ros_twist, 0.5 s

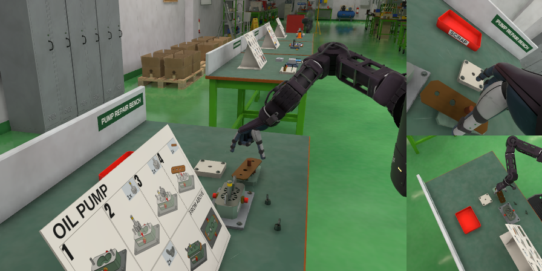R 481 -191 945, 2 6 -100, 96 -28 1, 60, tips 12 -11 103, 13 88 103, 5 36 63, -8 34 55, -18 33 50. Base. Camera 353 841 1375, 23 -91 -34, -97 -25 1

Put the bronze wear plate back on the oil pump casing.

twist: {linear: {x: -0.003, y: 0.000, z: -0.079}, angular: {x: 0.00, y: 0.01, z: 0.14}}
gripper: {position: 0.038}
thumb: {thumb_x: 0.000, thumb_y: 0.025, thumb_z: -0.011}
index: {index_x: -0.001, index_y: -0.023, index_z: -0.009}
middle: {middle_x: 0.000, middle_y: 0.000, middle_z: 0.000}
ring: {ring_x: 0.000, ring_y: 0.000, ring_z: 0.000}
little: {little_x: 0.000, little_y: 0.000, little_z: 0.000}
cmd_vel: {linear: {x: 0.000, y: 0.000}, angular: {z: 0.000}}
